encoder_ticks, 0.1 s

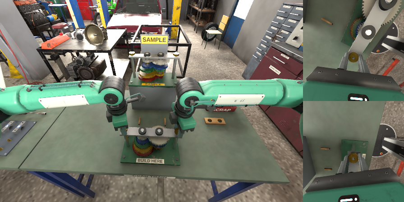R joints 91 40 -90 129 -90 90 168, 424 -125 165, 1 0 -100, -98 -18 -1, 28. L joints 87 37 -86 125 89 -93 -170, 442 105 164, 0 0 -100, -98 -22 0, 29. Torso joints 660. Base. Camera 138 -3 607, 73 -2 -68, -3 -100 0
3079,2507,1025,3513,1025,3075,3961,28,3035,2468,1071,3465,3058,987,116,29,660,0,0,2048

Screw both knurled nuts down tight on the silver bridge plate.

3078,2511,1027,3514,1026,3071,3969,44,3035,2467,1071,3464,3059,987,110,44,660,0,0,2048
